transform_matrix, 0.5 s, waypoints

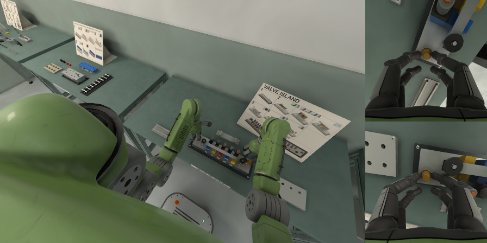R 500 -146 67, -17 -3 -98, -18 98 0, 20, tips 18 -18 146, 18 18 147, -18 17 146, -18 -17 146. L 475 169 67, 6 -16 -98, -93 -37 0, 19, tips 19 18 147, 18 -18 147, -18 -18 146, -18 17 146. Base. Camera 95 37 784, 49 30 -82, 52 -86 0
right matrix: -0.969 -0.176 -0.173 0.500 -0.173 0.984 -0.030 -0.146 0.175 0.001 -0.985 0.067; gripper: 0.020; thumb: 0.018 -0.018 0.146; index: 0.018 0.018 0.147; middle: -0.018 0.017 0.146; ring: -0.018 -0.017 0.146
left matrix: 0.366 -0.929 0.063 0.475 -0.914 -0.371 -0.163 0.169 0.174 0.002 -0.985 0.067; gripper: 0.019; thumb: 0.019 0.018 0.147; index: 0.018 -0.018 0.147; middle: -0.018 -0.018 0.146; ring: -0.018 0.017 0.146
base: 0.000 0.000 0.000

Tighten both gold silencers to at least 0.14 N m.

right matrix: -0.970 -0.173 -0.173 0.500 -0.170 0.985 -0.030 -0.147 0.175 0.000 -0.985 0.068; gripper: 0.000; thumb: 0.018 -0.013 0.146; index: 0.018 0.012 0.145; middle: -0.018 0.013 0.145; ring: -0.018 -0.012 0.145
left matrix: 0.364 -0.929 0.063 0.475 -0.915 -0.369 -0.163 0.168 0.174 0.002 -0.985 0.068; gripper: 0.000; thumb: 0.019 0.013 0.146; index: 0.018 -0.013 0.146; middle: -0.018 -0.013 0.147; ring: -0.018 0.014 0.146
